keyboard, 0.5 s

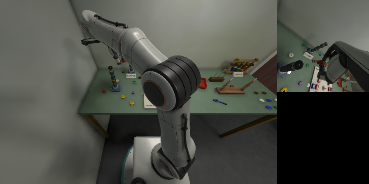R -110 367 594, 30 95 -3, 19 -3 98, 10, tips 24 44 155, 25 86 157, 9 64 89, -14 61 80, -31 59 72. Base. Head 0 50. Camera 1409, 0 77 64, 100 0 0

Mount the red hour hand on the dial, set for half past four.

> d96 f49 s26 e21 x10
